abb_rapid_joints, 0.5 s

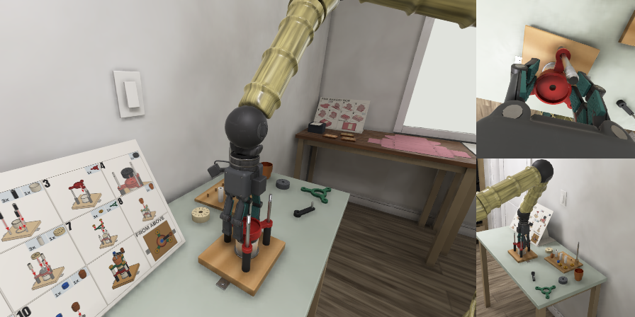R joints 113 26 31 98 -68 -41 84, 755 -191 97, 0 1 -100, -55 -84 -1, 65. Torso joints 751. Base. Camera 769 244 423, 0 -94 -35, -100 -1 3
MoveAbsJ [113.1,25.5,30.9,98.1,-67.5,-41.3,84.1], vmax, fine, tool0;
g_MoveTo 65.4;
Set_torso [750.6];
Set_base [0.0,0.0,0.0];

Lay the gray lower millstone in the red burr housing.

MoveAbsJ [113.4,25.6,30.9,98.3,-67.4,-41.4,84.0], vmax, fine, tool0;
g_MoveTo 75.6;
